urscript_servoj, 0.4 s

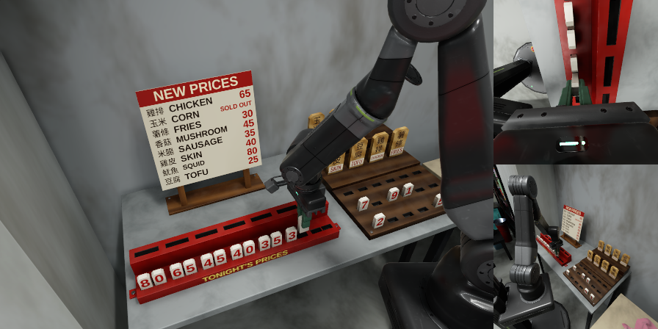R joints -64 34 111 0 35 -47, 281 300 55, 0 -1 -100, 93 36 0, 11. Torso joints 490. Base. Camera -294 399 685, 79 5 -61, 3 -100 -5
servoj([-1.1121, 0.6016, 1.9329, -0.0009, 0.6108, -0.8254])
rq_move(229)
set_torso([0.490])
set_base([0.000, 0.000, 0.0000])

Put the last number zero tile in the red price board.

servoj([-1.1176, 0.6231, 1.9307, 0.0031, 0.5882, -0.8222])
rq_move(255)
set_base([0.000, 0.000, -0.0001])
